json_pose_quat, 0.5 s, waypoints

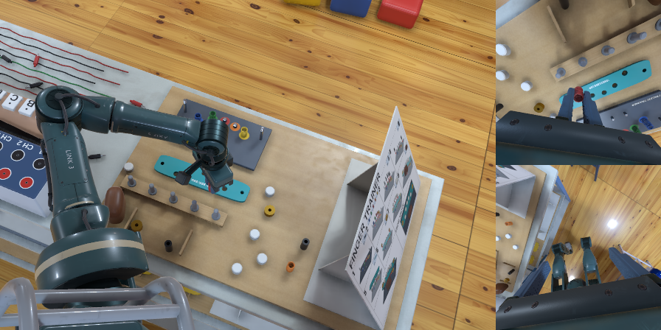R 335 -109 328, 0 0 -100, 0 -100 0, 110. L 322 443 104, 0 0 -100, -20 98 0, 17. Base. Camera 150 -115 1217, 21 45 -87, 95 -31 7
{"right": {"position": [0.335, -0.109, 0.328], "rotation": [0.001, -1.000, 0.001, 0.001], "gripper": 0.110}, "left": {"position": [0.322, 0.443, 0.104], "rotation": [0.001, -0.102, 0.995, -0.002], "gripper": 0.017}, "base": [0.000, 0.000, 0.000]}

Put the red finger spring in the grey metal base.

{"left": {"position": [0.402, 0.614, 0.088], "rotation": [-0.001, 0.115, 0.993, 0.004], "gripper": 0.000}}
